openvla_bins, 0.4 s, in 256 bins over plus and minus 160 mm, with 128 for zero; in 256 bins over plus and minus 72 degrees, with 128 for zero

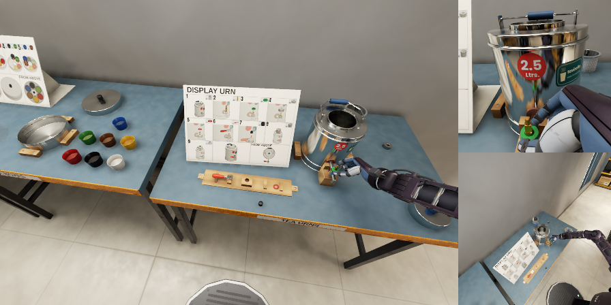R 374 61 693, -65 27 71, 34 -73 59, 8, tips 14 26 105, 13 56 106, 5 37 56, -8 34 50, -18 34 46. Base. Camera 673, 0 -63 -78

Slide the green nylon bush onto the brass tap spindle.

133 126 123 128 128 128 48 129 119 129 127 138 129 128 128 128 128 127 129 128 128 128 128 128 128
